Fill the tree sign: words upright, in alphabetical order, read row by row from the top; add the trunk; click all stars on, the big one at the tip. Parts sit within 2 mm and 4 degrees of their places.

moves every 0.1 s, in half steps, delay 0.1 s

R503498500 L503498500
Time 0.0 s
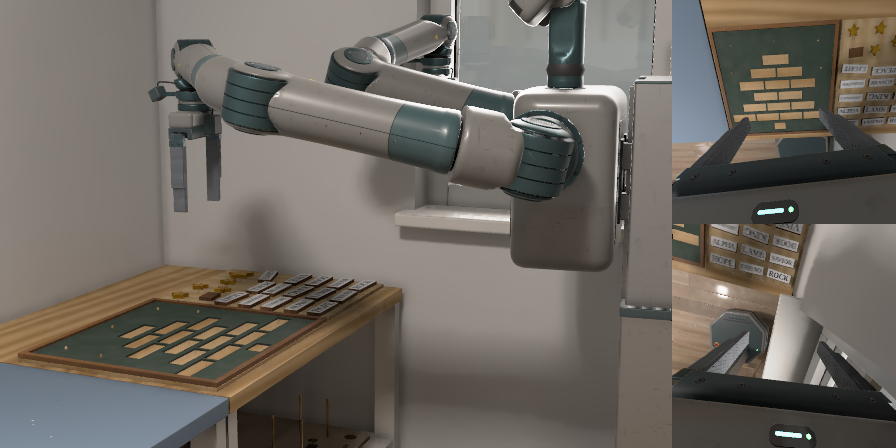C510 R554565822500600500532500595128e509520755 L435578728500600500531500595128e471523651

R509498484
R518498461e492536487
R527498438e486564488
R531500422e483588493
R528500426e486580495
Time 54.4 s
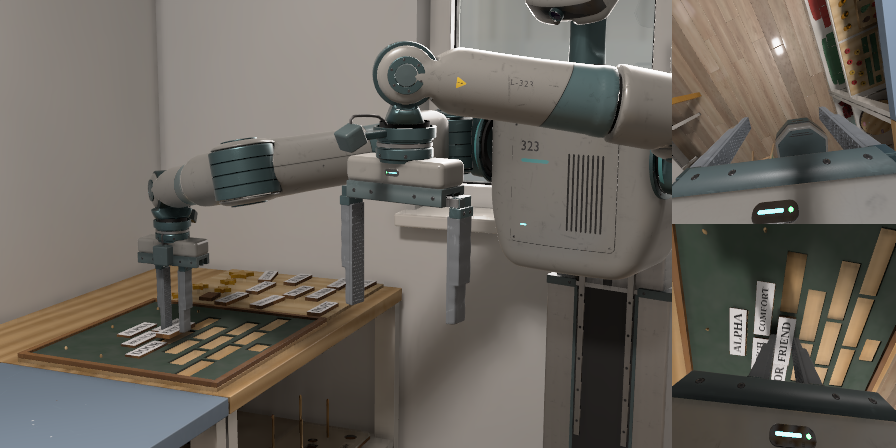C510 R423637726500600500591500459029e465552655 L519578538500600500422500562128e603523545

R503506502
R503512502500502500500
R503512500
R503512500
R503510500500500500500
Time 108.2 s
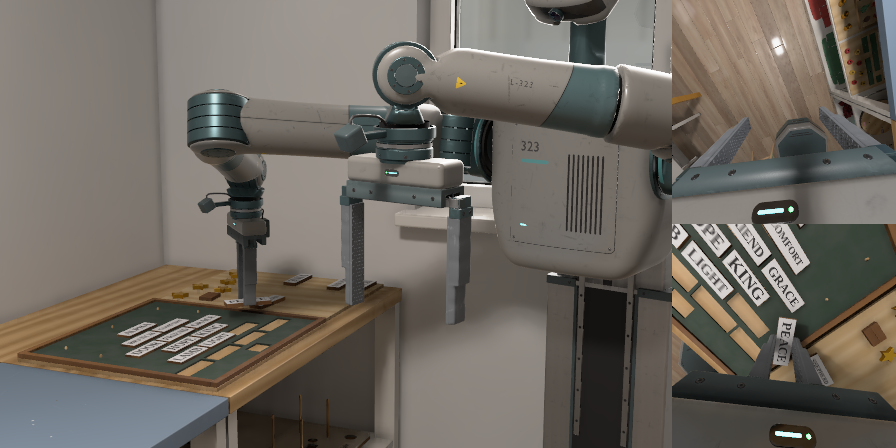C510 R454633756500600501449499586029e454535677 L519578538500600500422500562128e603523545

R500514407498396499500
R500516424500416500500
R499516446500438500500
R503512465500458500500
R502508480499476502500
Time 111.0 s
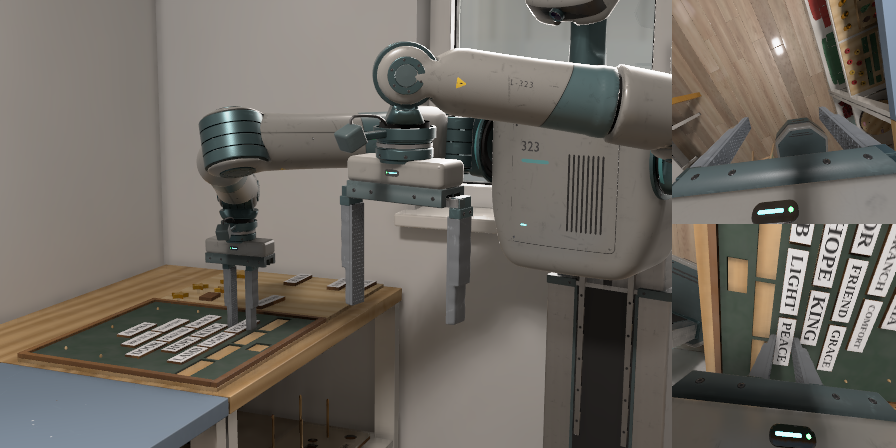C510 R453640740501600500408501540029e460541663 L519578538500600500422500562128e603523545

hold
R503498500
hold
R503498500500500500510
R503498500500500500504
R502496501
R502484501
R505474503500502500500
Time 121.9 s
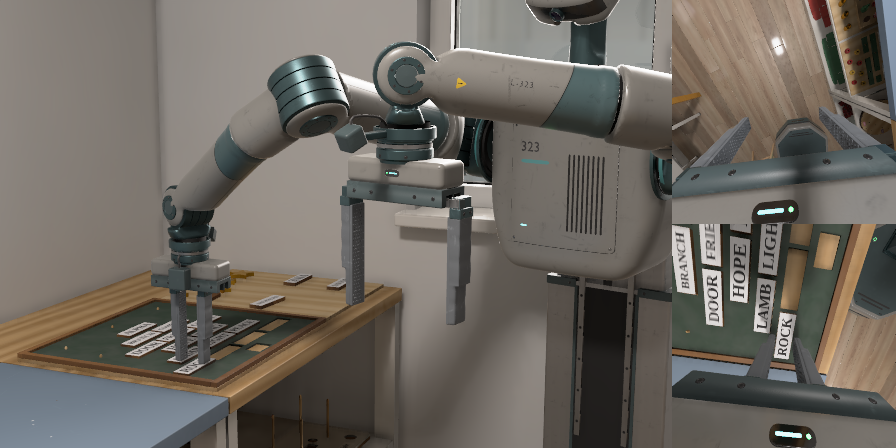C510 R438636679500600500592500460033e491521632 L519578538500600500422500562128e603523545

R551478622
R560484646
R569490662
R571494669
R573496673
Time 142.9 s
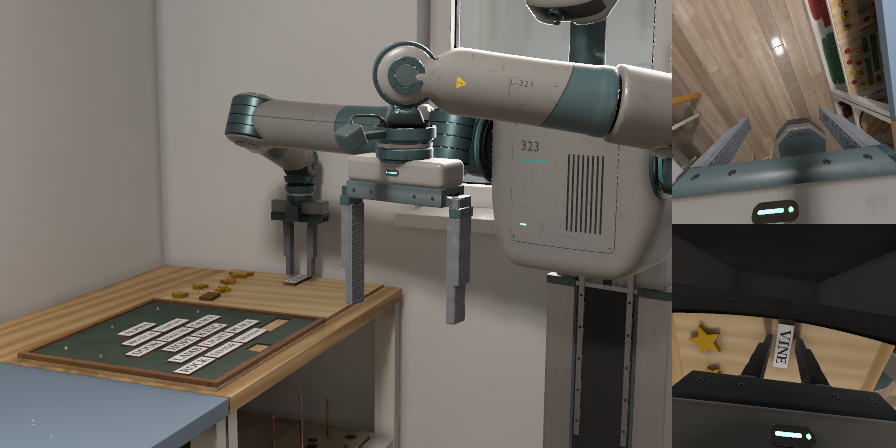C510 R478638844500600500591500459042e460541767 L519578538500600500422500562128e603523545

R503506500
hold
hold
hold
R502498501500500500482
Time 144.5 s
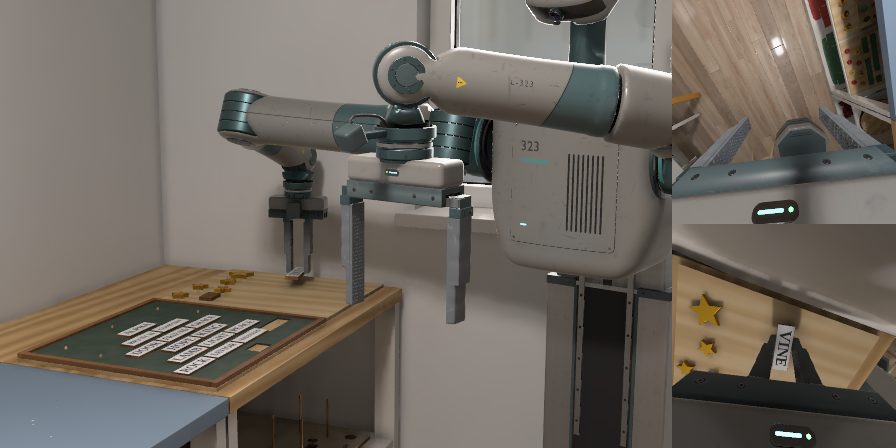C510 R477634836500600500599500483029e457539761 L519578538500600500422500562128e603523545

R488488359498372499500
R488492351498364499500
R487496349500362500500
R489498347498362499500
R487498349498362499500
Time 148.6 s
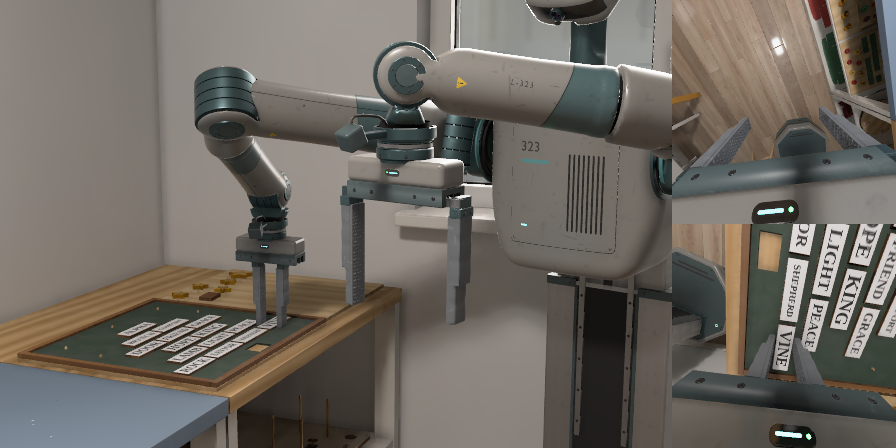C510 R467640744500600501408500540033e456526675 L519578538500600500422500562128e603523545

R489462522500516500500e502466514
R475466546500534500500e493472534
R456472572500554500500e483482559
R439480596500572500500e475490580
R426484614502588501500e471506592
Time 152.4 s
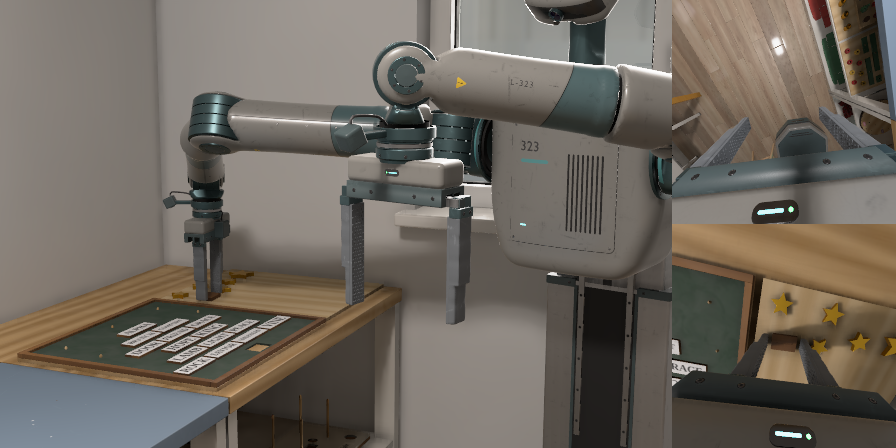C510 R430640802500600500534500594057e447538726 L519578538500600500422500562128e603523545

hold
hold
R502492501
R502482501500500500490
R504474491
R511468474
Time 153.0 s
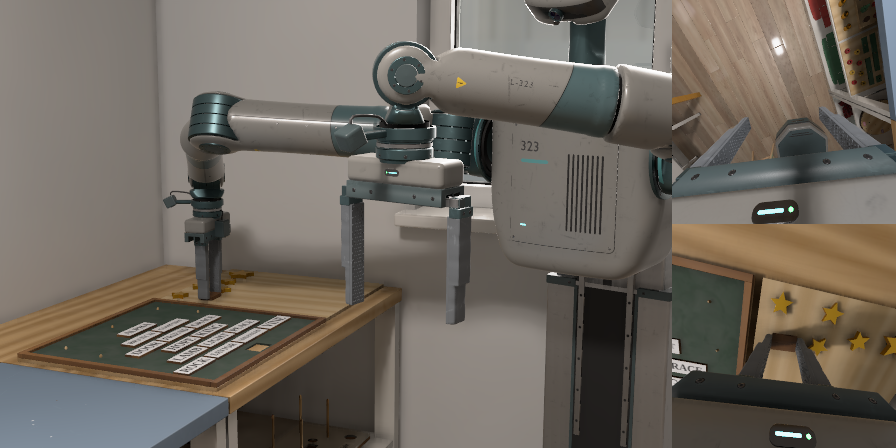C510 R430639802500600500534500594045e447538726 L519578538500600500422500562128e603523545

R521468446
R533470416e501464415
R546476388500502500500e506460389
R552482365e512458369
R560488351501504498500e520462357
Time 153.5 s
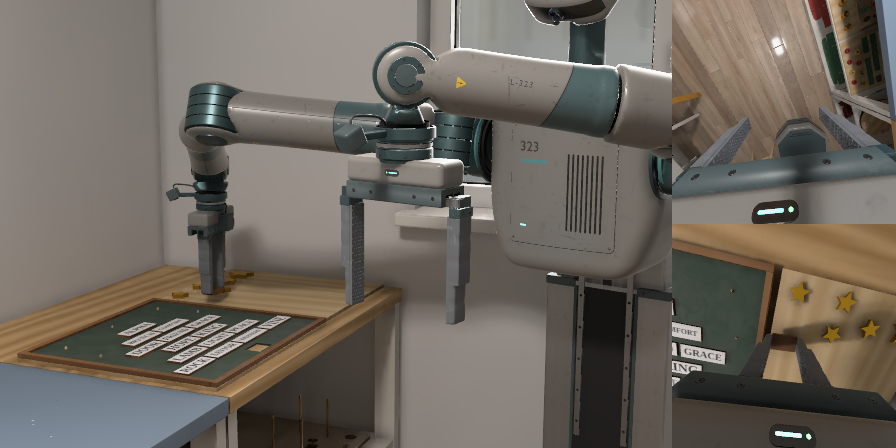C510 R434634791499600500535500594045e447533714 L519578538500600500422500562128e603523545

R563492343500504497500
R562496340
R562496340498504499500
R562498340
R565498340498504499500
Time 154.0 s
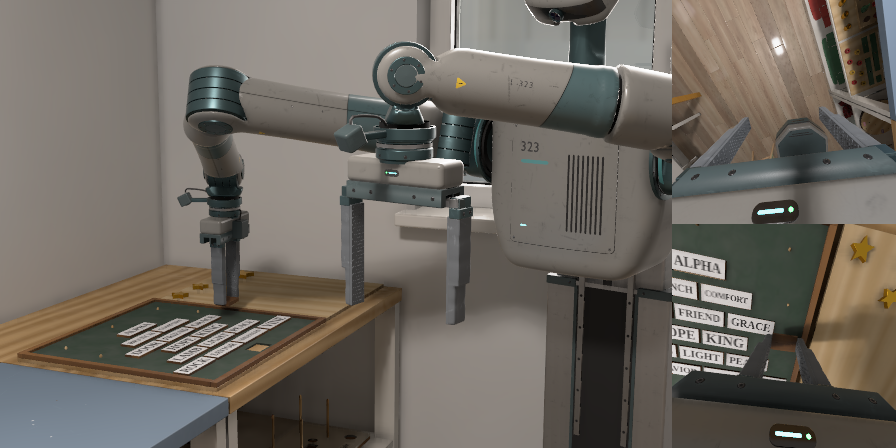C510 R445633761500600501537499593045e452525686 L519578538500600500422500562128e603523545

R565498340
R565500340
R560504346498502499500
R555510360498504499500e587486381
R549514380e578492404
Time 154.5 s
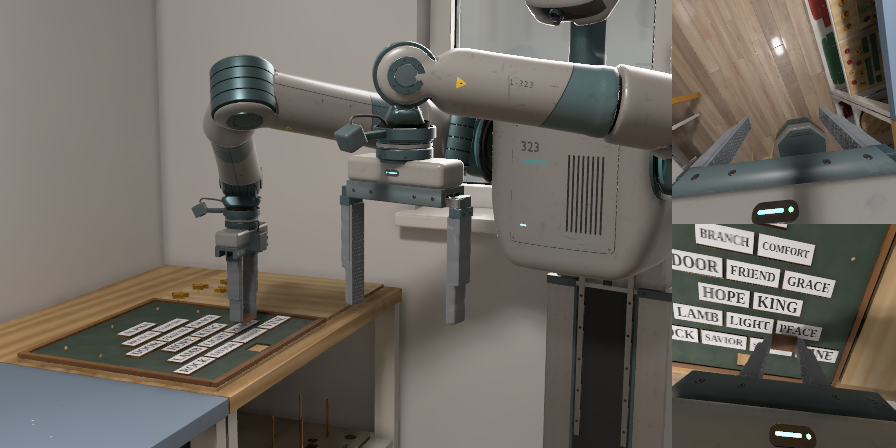C510 R456633729500600501539499592045e466521658 L519578538500600500422500562128e603523545

R540516406
R530516430
R521514453
R513510472
hold
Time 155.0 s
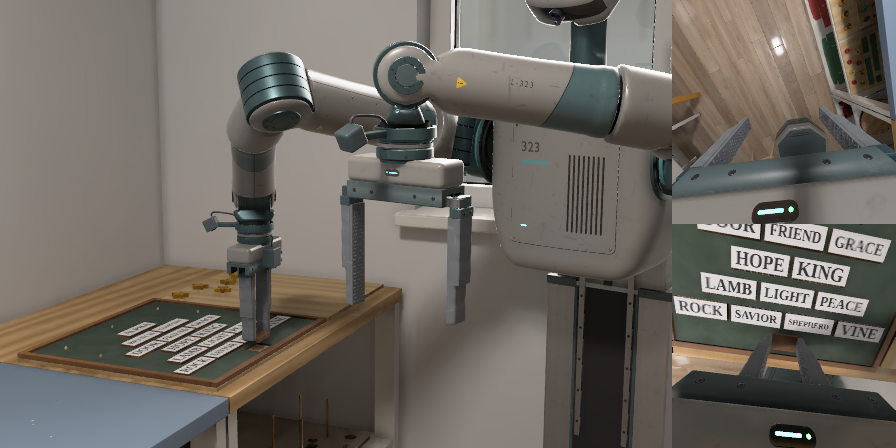C510 R463636711500600500540500592045e478520643 L519578538500600500422500562128e603523546

hold
hold
R502498501
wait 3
R500502503502502501500
R500508503
R500512503
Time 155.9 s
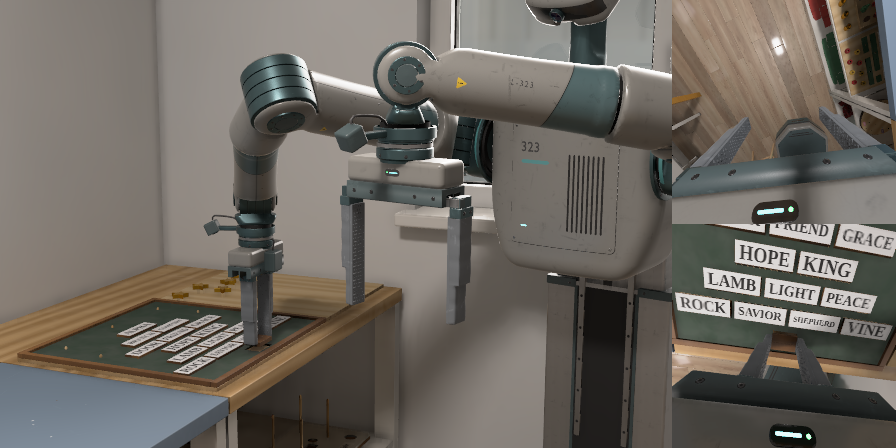C510 R463637709500600500541500591045e479521642 L519578538500600500422500562128e603523545

R499514502499502502500
R502514501
R502512501
hold
hold
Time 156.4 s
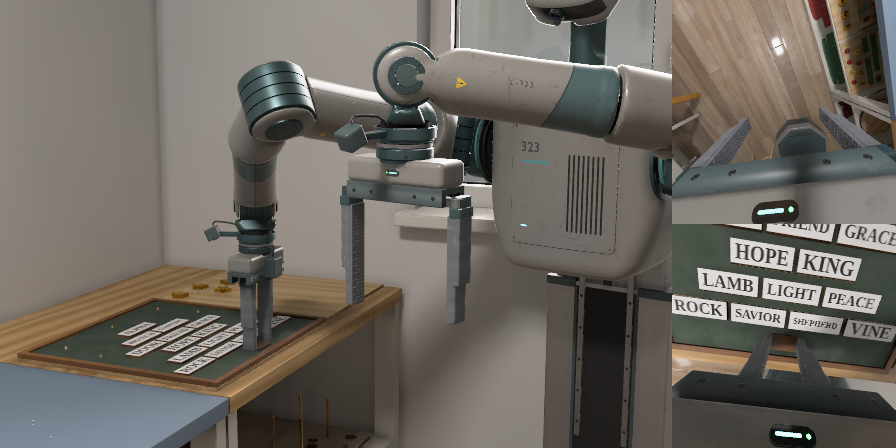C510 R463640709499600500542500591045e478523642 L519578538500600500422500562128e603523545

hold
hold
hold
R502500501500500500521
hold
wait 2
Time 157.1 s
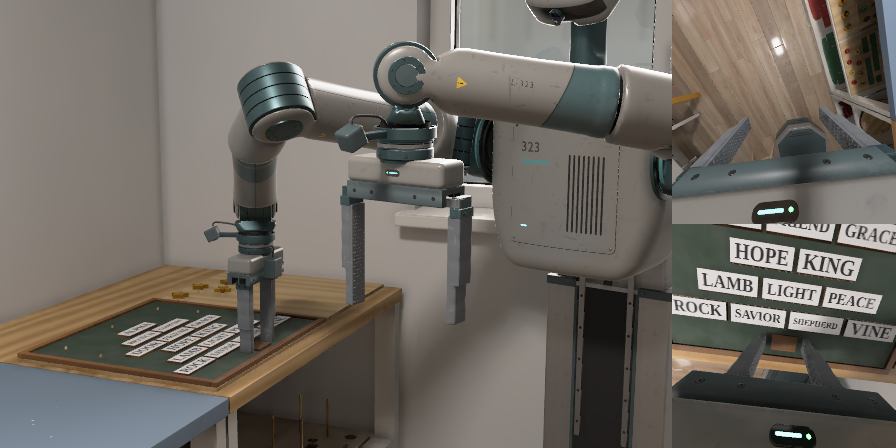C510 R463640709500600500542500591066e478524642 L519578538500600500422500562128e603523545

R502492501
R502480501
R500468510
R499464529500504500500
R494466560500510500500
R489472595500518500500
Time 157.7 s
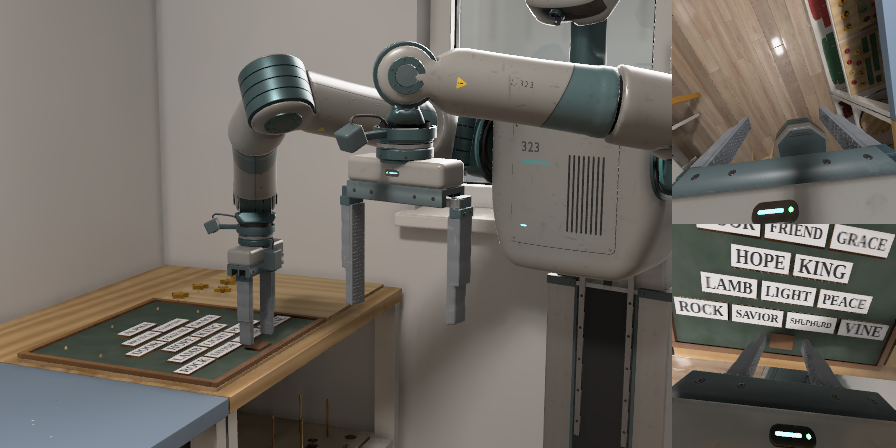C510 R463635713500600500543500590066e477520644 L519578538500600500422500562128e603523545

R483480628500524500500
R479486654500528500500
R478490669500530500500
R477494677500532500500e411516655
R480496680500532500500e422518658
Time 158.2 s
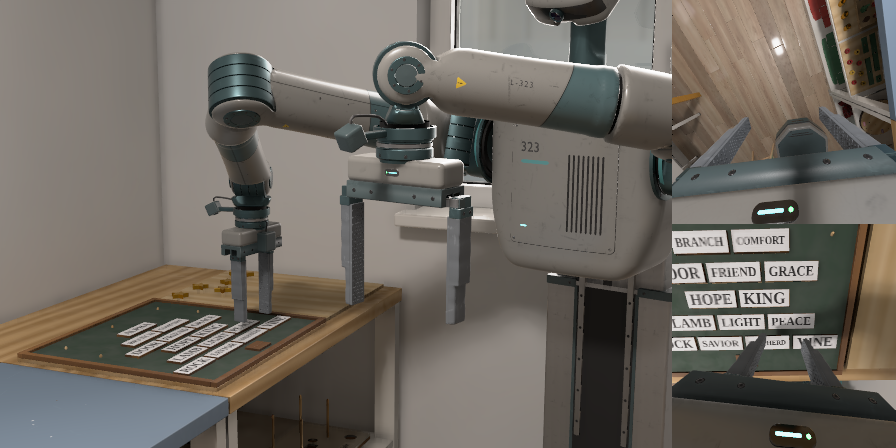C510 R459633737500600500557500582066e463520663 L519578538500600500422500562128e603523545

R479496681502534501500
R480496680502534501500
R478496679502534501500
R480498680502532501500
R477498680502532501500
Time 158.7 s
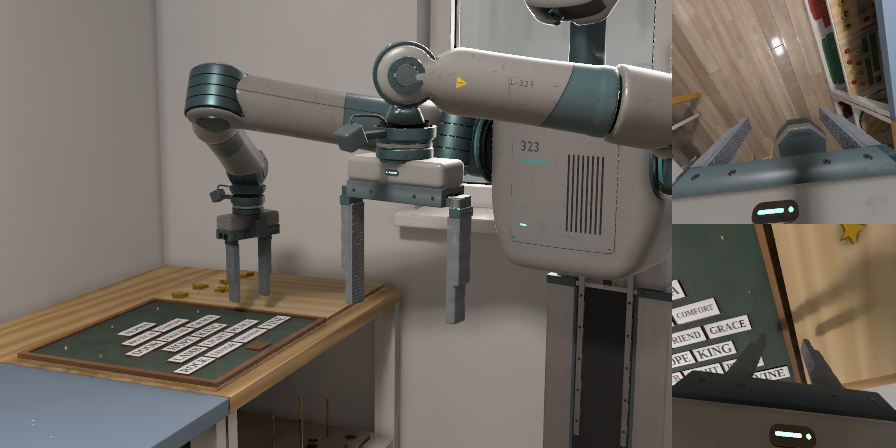C510 R454632772500600500574500567066e450525695 L519578538500600500422500562128e603523545

R479498681502532501500
R478496679502532501500
R478496679502534501500
R478496679502534501500
R478498679502534501500
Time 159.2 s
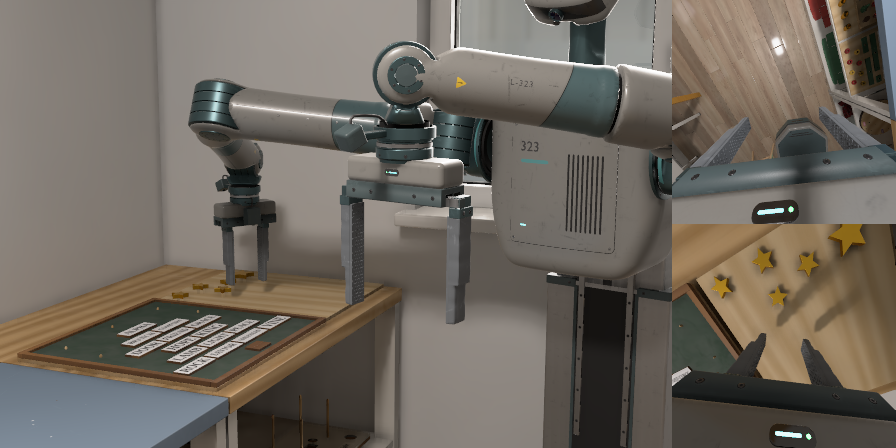C510 R450632807501600500587500549066e447533726 L519578539500600500422500562128e603523545

R477500680502532501500
R479502671502530504500
R480504660502528504500
R483506635502526504500
R485510607502520504500
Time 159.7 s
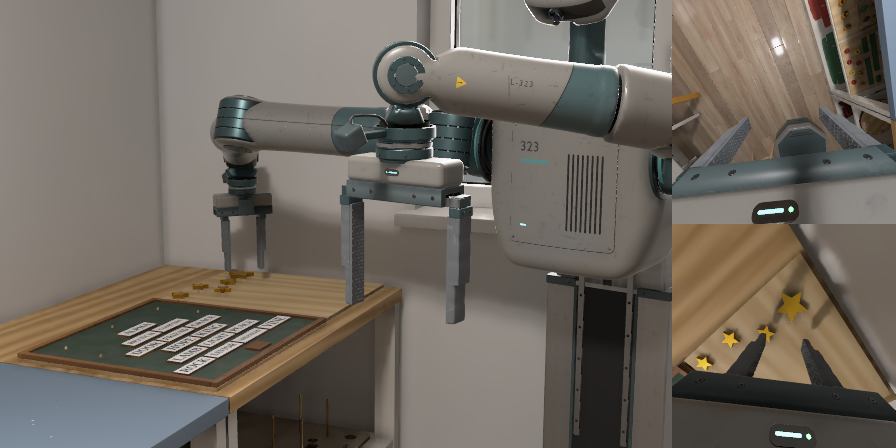C510 R446633843501600499596499529066e457543763 L519578539500600500422500562128e603523545

R488510580502516504500
R491508550
R494506530500506503500
hold
hold
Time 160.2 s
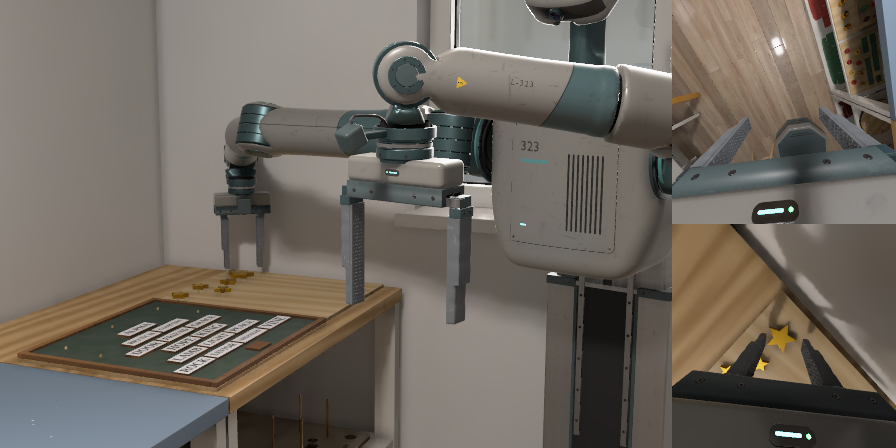C510 R444635854500600500598500521066e464546774 L519578538500600500422500562128e603523545

hold
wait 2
R500504497
R500512497
R501518496
R501520498
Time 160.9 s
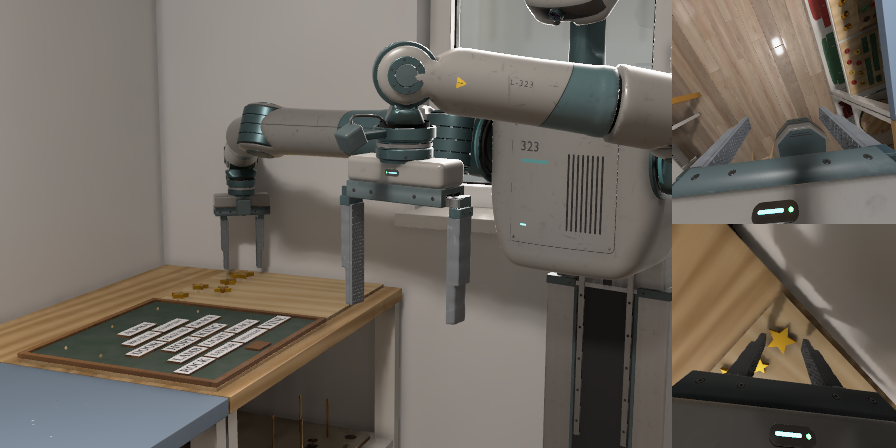C510 R443636854500600500598500521066e464546775 L519578538500600500422500562128e603523545

R501516498
R503514500
hold
hold
hold
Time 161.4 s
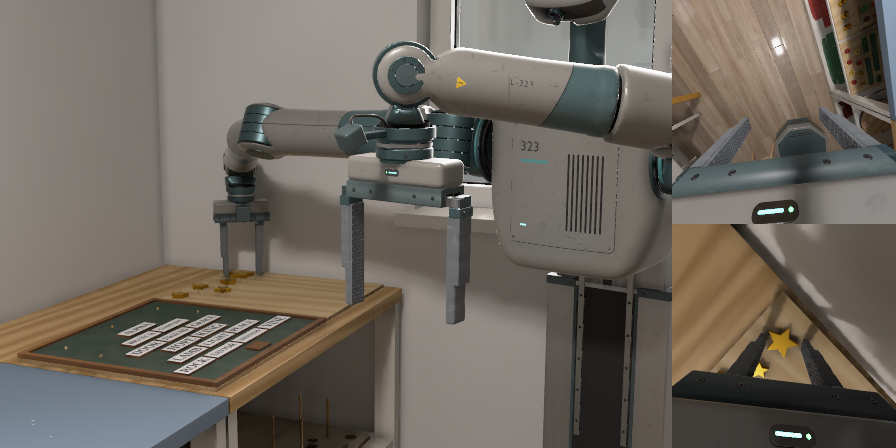C510 R443640854500600500598500521066e465547776 L519578538500600500422500562128e603523545

hold
R503498500500500500482
hold
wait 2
R502496501500500500493
R502488501500500500504
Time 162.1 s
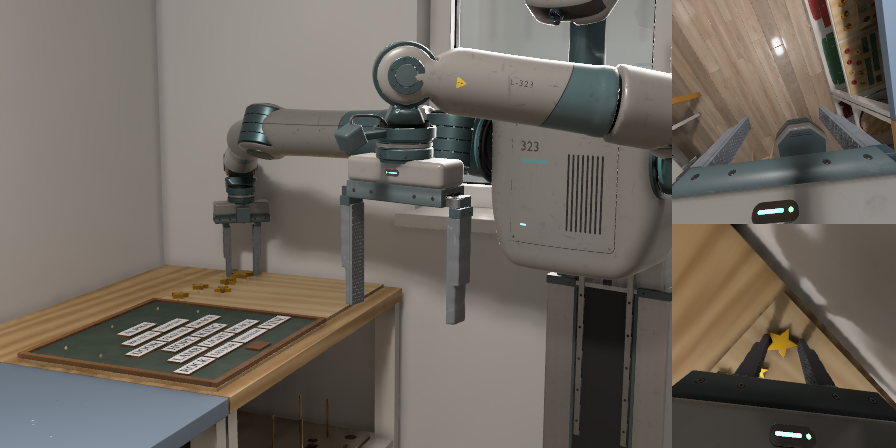C510 R443640854500600500598500521053e465547776 L519578538500600500422500562128e603523545

R501478498
R494468484502496501500
R487464464502490501500
R472466433500478500500
R460470405501470498500
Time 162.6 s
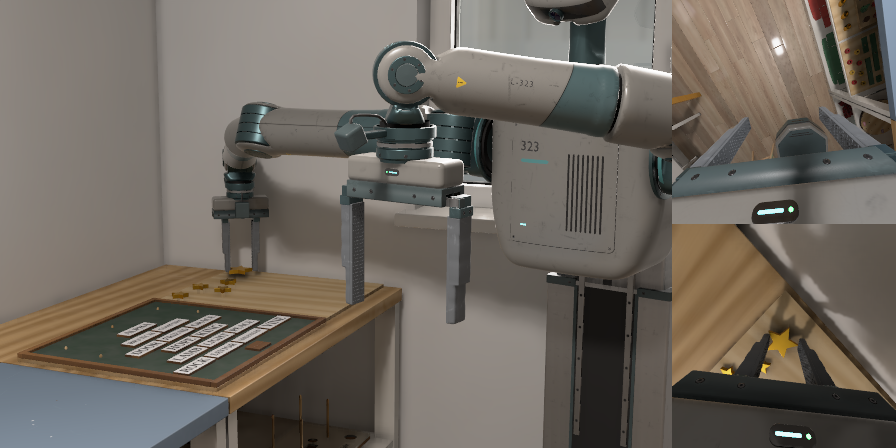C510 R442636852499600501597500523053e463546773 L519578539500600500422500562128e603523545

R447478378498462499500
R438484363498456499500e448466372
R435490353498452499500e454466372
R433494349498450499500e461468372
R433496349498452499500e468474372
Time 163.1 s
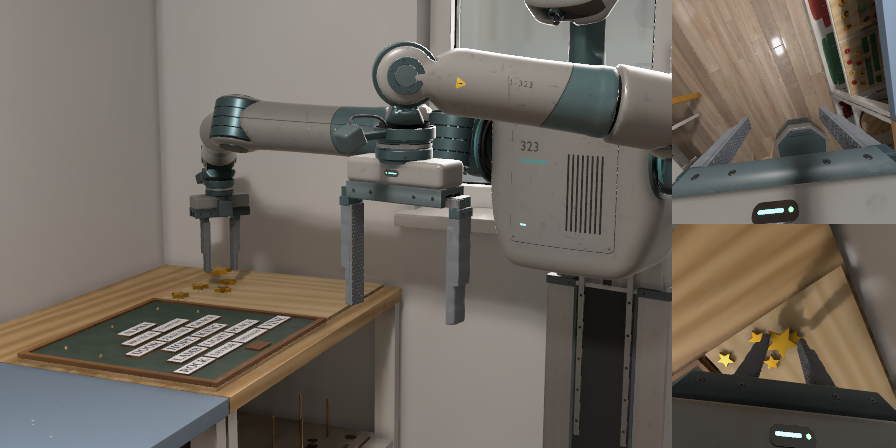C510 R430633827499600501587500549053e451539746 L519578538500600500422500562128e603523545

R433496349500452500500e474476374
R431496348500452500500e482476374
R433496346500450500500e487480377
R433498346498450499500e493486382
R433498349498450499500e498488388
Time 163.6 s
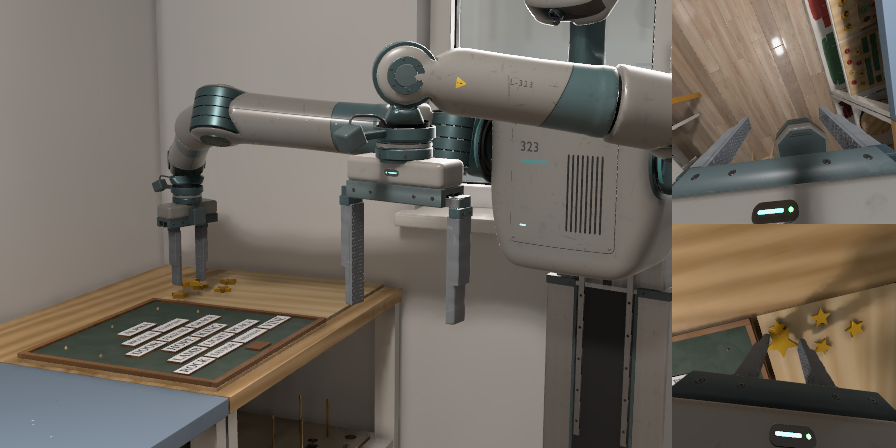C510 R417632801499600501569500573053e447535727 L519578538500600500422500562128e603523545

R433498349498452499500e502494394
R431498348500452500500e504496397
R431500348500452500500e509502398
R433500349500452500500e510506407
R438504360500454500500e508512423
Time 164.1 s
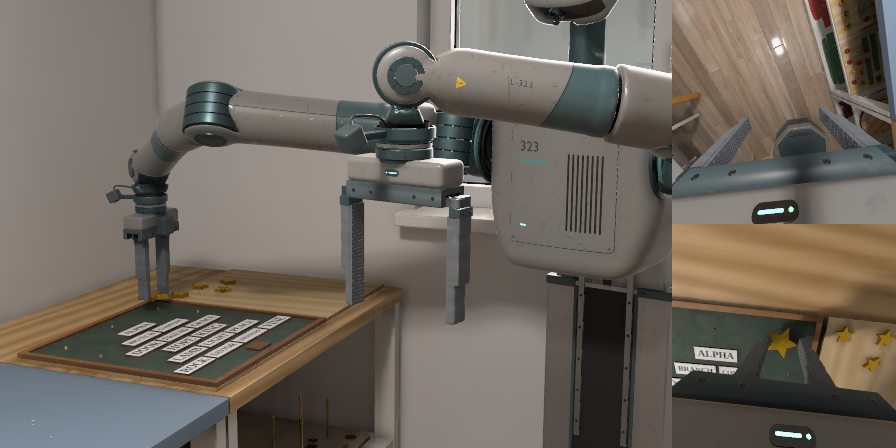C510 R402633768500600501538499592053e448533702 L519578538500600500422500562128e603523545

R443508373497458500500e512512435
R455512397497466500500e509514453
R465512418499474502500
R476510444499482502500
R487506464
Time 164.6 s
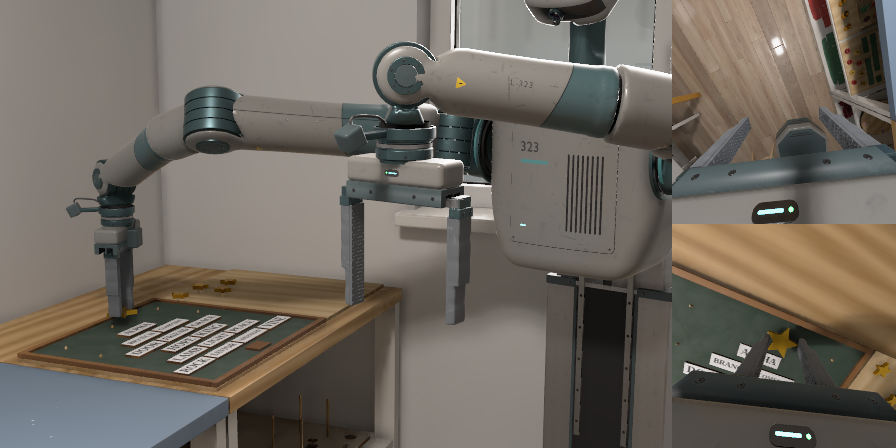C510 R392635748500600500515500599053e449535693 L519578538500600500422500562128e603523545

R494504481500494500500
R499500492
hold
hold
hold
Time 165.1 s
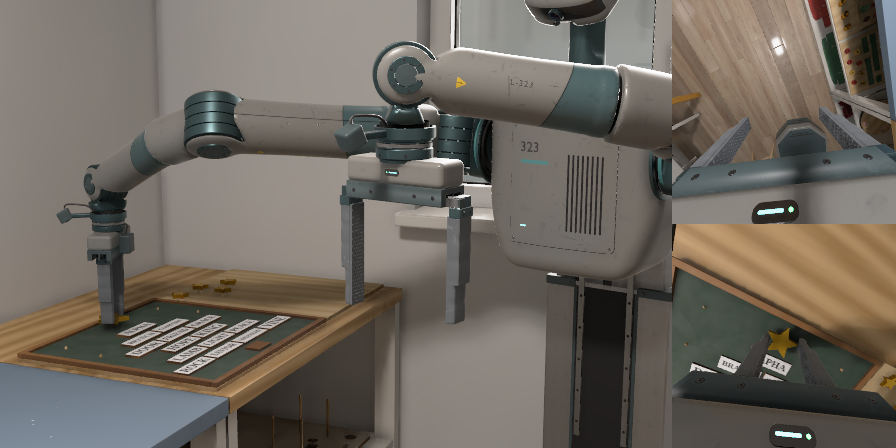C510 R390636743500600500510500599053e449536691 L519578538500600500422500562128e603523545

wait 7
R504496501
hold
hold
hold
R500502500499498502490
R500506500
R500510500
R503510500498498499500
R503510500
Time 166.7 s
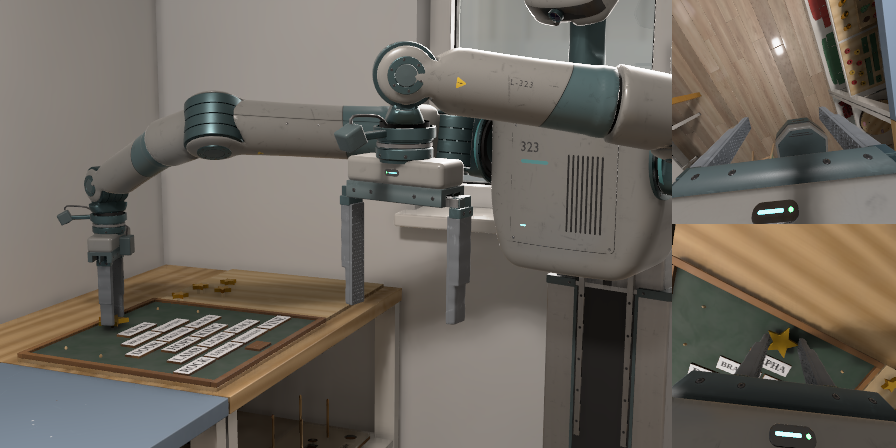C510 R390637743500600500509500600052e449536691 L519578538500600500422500562128e603523545

R503508500
R503506500
hold
hold
hold
R502500501500500500510
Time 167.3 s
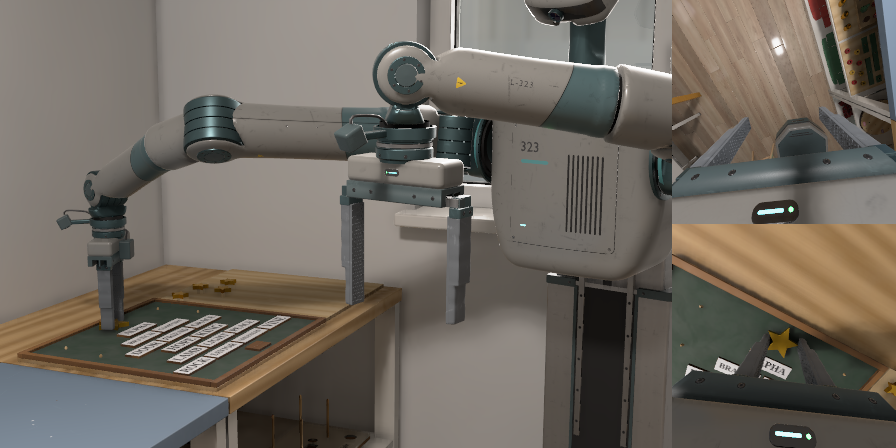C510 R390639743500600499509501600052e449538692 L519578538500600500422500562128e603523545

R502500501500500500508
hold
hold
R504492501
R504484501
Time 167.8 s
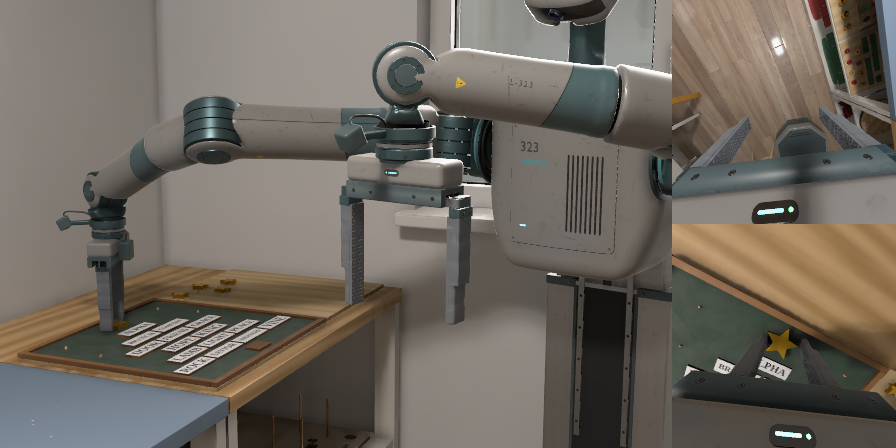C510 R390639743501600499509501600060e449538692 L519578538500600500422500562128e603523545

R503478500
R503478500
R503484500
R503490500
hold
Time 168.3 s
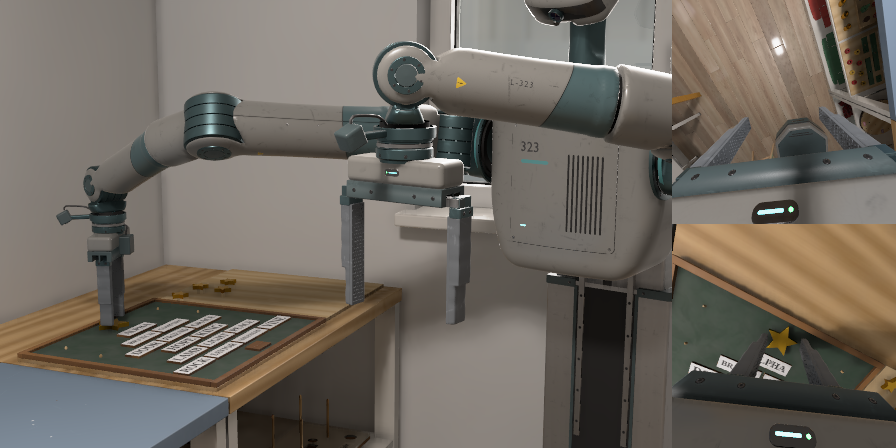C510 R390637743501600499509501600060e449537691 L519578538500600500422500562128e603523545

hold
hold
R503496500502500501460
R503496500502500501460
R503496500500500500460
R503496500500500500473
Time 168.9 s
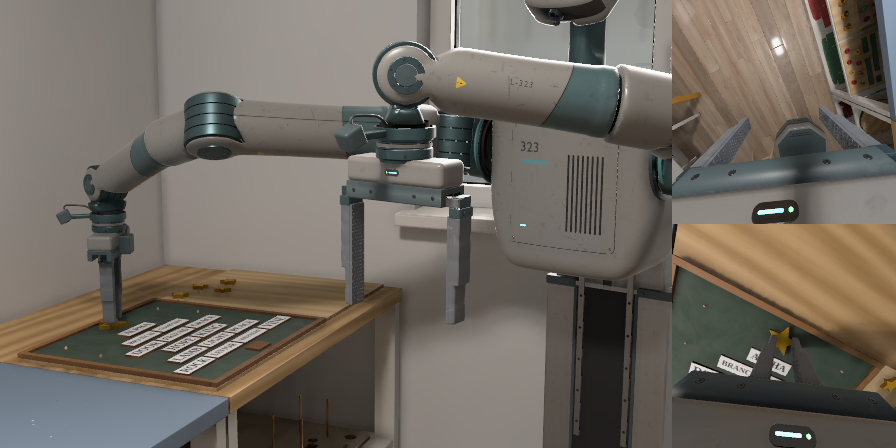C510 R390636743500600500509500600018e449537691 L519578538500600500422500562128e603523545

hold
hold
R503500500
R503502495
R503510492
R503516492
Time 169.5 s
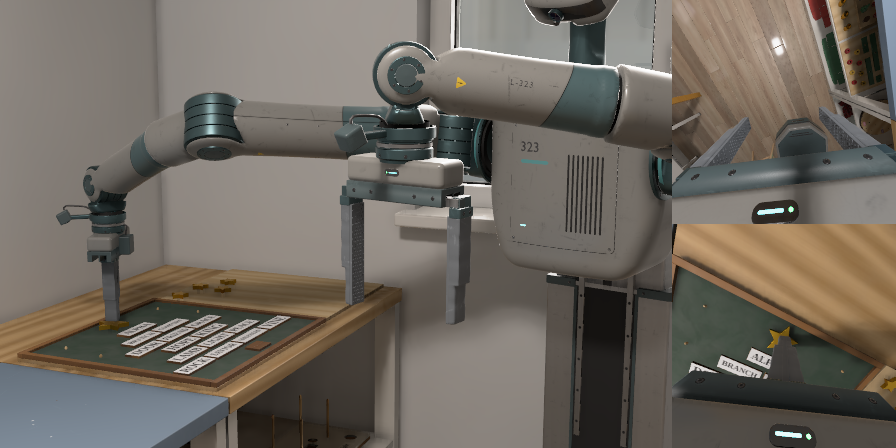C510 R390637742500600500509500600000e449537690 L519578538500600500422500562128e603523545

R503522495
R502524497
R504528498e497514508
Re497512508
R504518498498500499500
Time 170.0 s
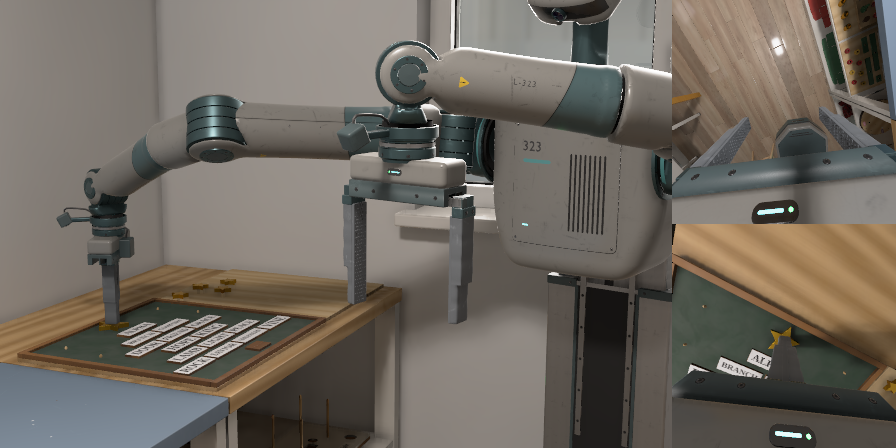C510 R390638742500600500509500600000e449538690 L520578538500600500422500562128e603523545

R504504498
R504492498
R504484498
R504482498
hold
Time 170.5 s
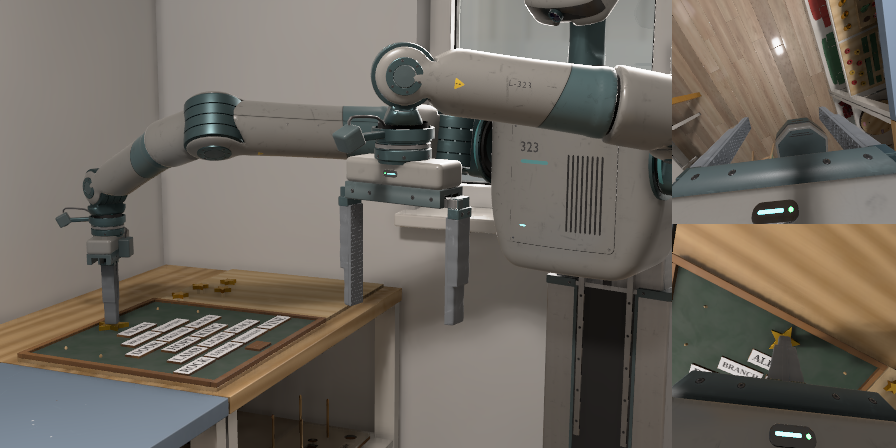C510 R390637741500600500509500600000e449537691 L519578539501600500422500562128e603523546

hold
hold
R502496501
hold
hold
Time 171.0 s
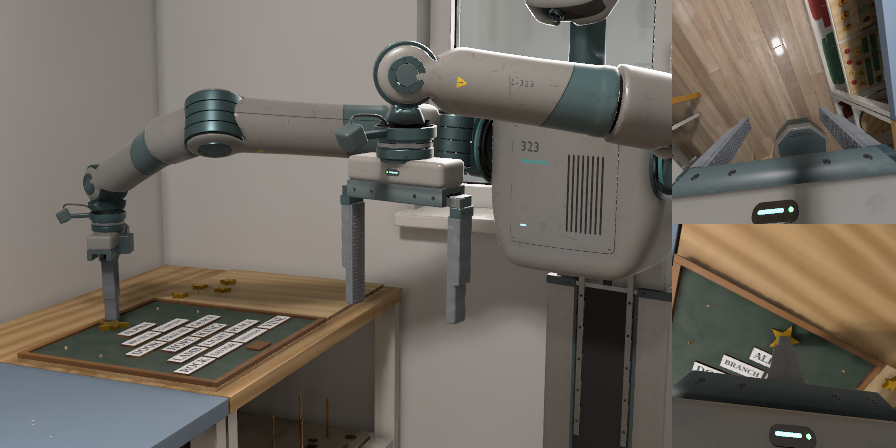C510 R390636741500600500509500600000e450535690 L519578538500600500422500562128e603523545

R508490516500500500540
R516484536500500500540
R527480566500500500539
R536480594
R545484620500498500500e489486571
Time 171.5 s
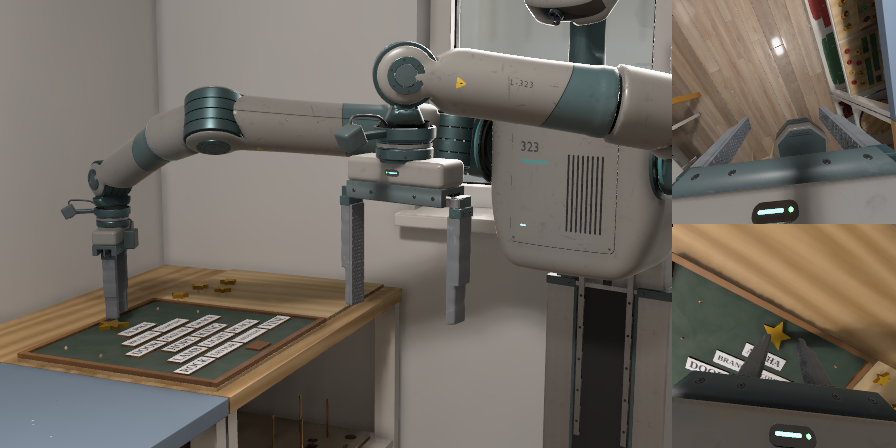C510 R393634749500600500509500600049e449534694 L519578538500600500422500562128e603523545

R552488638
R555492647
R558496649502498501500
R558498649502498501500e494506601
R556500648e498508606
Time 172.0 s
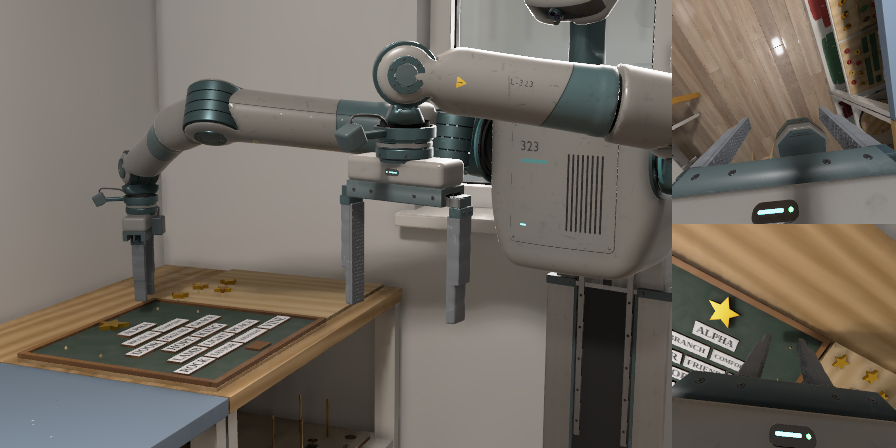C510 R402633774500600500507500600049e447532708 L519578539500600500422500562128e603523545

R553502639e501508609
R548506625500498500500e505516597
R541508605e506518585
R532510582
R522508555
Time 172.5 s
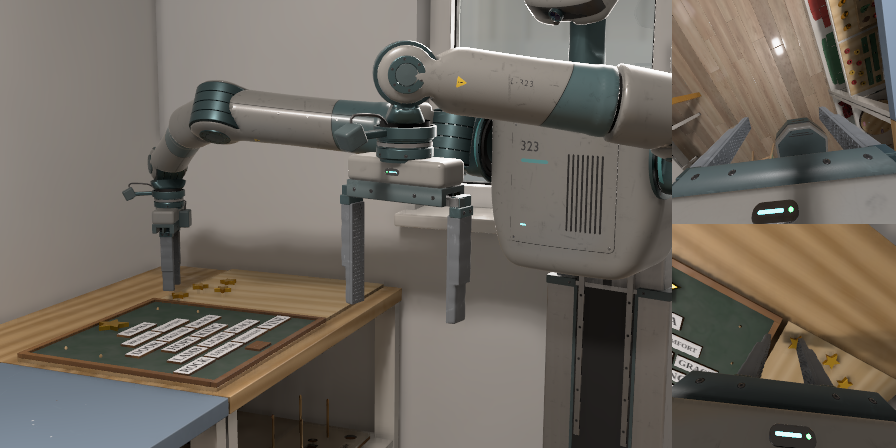C510 R411634799500600500506500600049e448534728 L519578539500600500422500562128e603523545

R514506535502500501500
R509502519
hold
hold
hold
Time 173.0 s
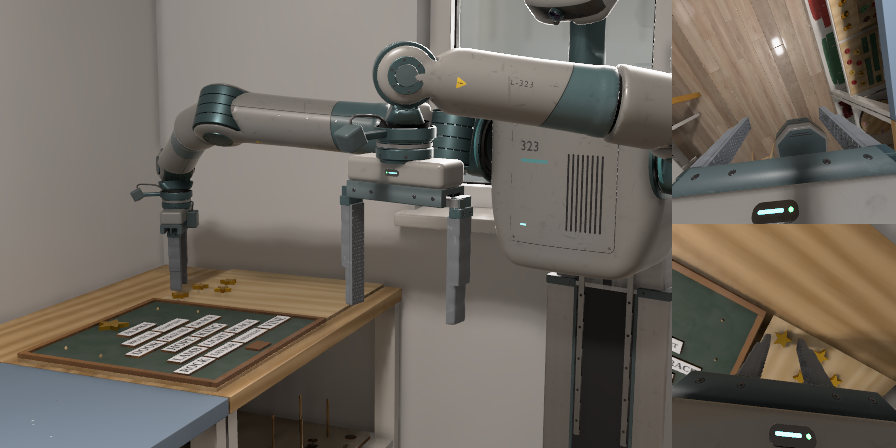C510 R413635805500600500506500600049e448535735 L519578538500600500422500562128e603523545

R503498500
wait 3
R504504498
R502512497
R502518497
R501518498
R503516500
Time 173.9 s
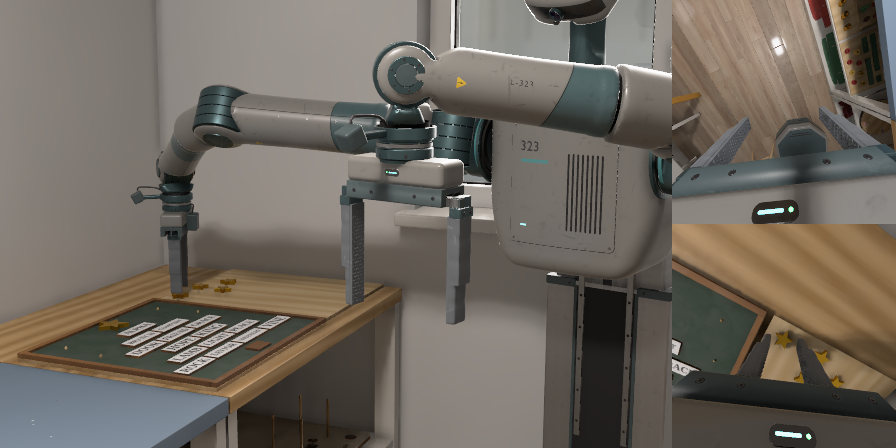C510 R413637805500600500506500600049e448536734 L519578538500600500422500562128e603523545

R503514500
hold
hold
hold
hold
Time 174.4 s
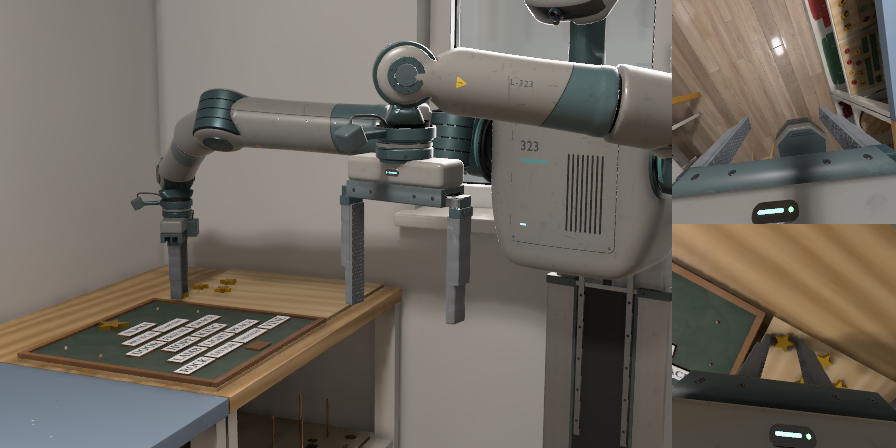C510 R413640804500600500506500600049e448538735 L519578538500600500422500562128e603523545

R503498500500498500485
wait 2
R502496501500500500497
hold
R503496502499500502497
R504496501
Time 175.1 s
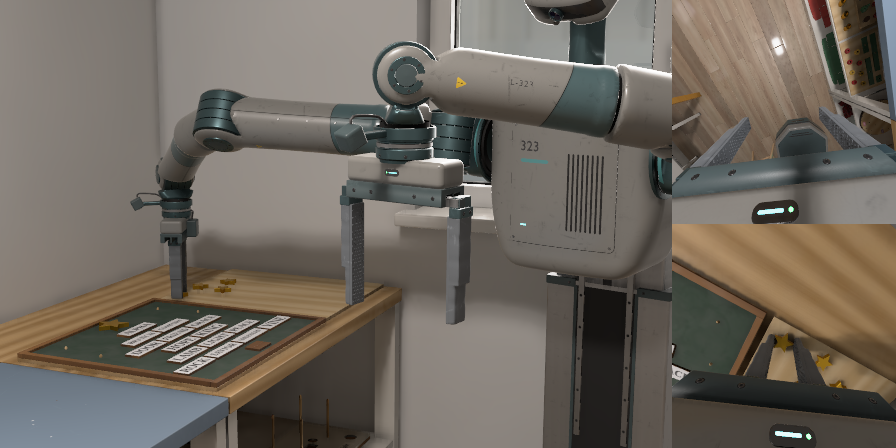C510 R413640805500600500505500600035e448538735 L519578538500600500422500562128e603523545

R503488500
R502478497
R496470482
R488466462500502500500
R475466425
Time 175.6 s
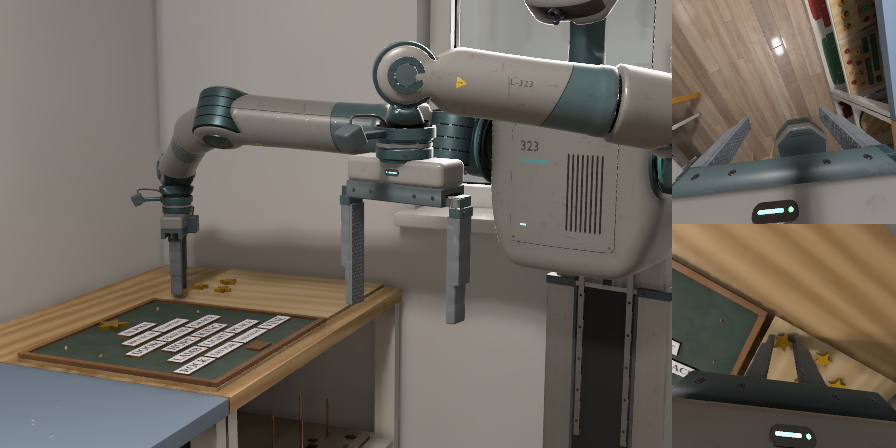C510 R413637803500600500505500600035e448536733 L519578539500600500422500562128e603523545

R464470396e494476412
R453478366e495480393
R447484347501502498500e497488383
R444490337e501494381
R442494333
